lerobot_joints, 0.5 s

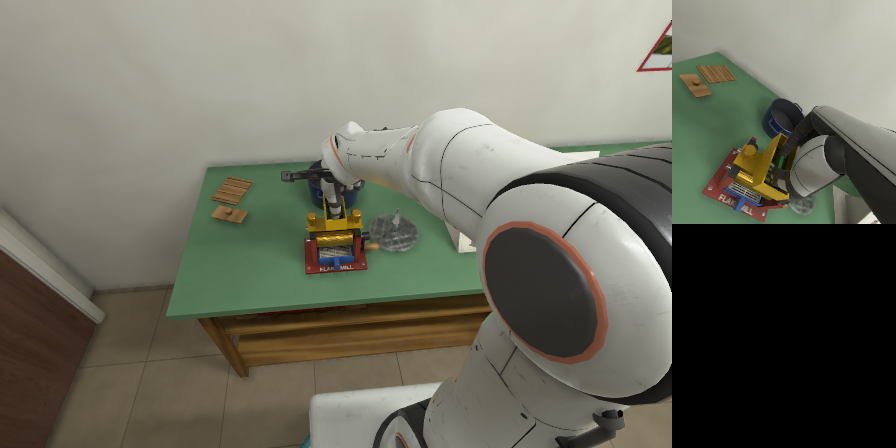R joints -12 -1 123 -30 26 26, 588 102 197, 0 -1 -100, 100 -3 0, 11, tips 22 44 176, 22 89 178, 9 64 89, -14 61 79, -31 59 72. Torso joints 502. Base. Head -5 48. Camera 20 150 767, 67 -6 -74, -9 -100 0
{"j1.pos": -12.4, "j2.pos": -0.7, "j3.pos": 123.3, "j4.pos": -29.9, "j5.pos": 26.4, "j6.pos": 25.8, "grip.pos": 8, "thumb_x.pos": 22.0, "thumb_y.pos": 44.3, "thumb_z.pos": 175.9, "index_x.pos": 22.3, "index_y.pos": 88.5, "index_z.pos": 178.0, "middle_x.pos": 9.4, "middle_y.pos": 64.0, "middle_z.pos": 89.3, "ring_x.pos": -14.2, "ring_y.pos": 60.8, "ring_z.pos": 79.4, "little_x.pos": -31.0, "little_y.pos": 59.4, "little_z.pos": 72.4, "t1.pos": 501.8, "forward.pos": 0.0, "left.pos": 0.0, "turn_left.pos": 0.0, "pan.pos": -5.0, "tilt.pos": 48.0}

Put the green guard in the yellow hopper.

{"j1.pos": -12.4, "j2.pos": -1.0, "j3.pos": 122.9, "j4.pos": -29.5, "j5.pos": 27.1, "j6.pos": 25.0, "grip.pos": 12, "thumb_x.pos": 22.6, "thumb_y.pos": 40.4, "thumb_z.pos": 176.2, "index_x.pos": 22.2, "index_y.pos": 93.1, "index_z.pos": 178.2, "middle_x.pos": 9.4, "middle_y.pos": 64.1, "middle_z.pos": 89.3, "ring_x.pos": -14.8, "ring_y.pos": 60.6, "ring_z.pos": 79.4, "little_x.pos": -30.4, "little_y.pos": 59.3, "little_z.pos": 72.5, "t1.pos": 501.8, "forward.pos": 0.0, "left.pos": 0.0, "turn_left.pos": 0.0, "pan.pos": -5.0, "tilt.pos": 48.0}
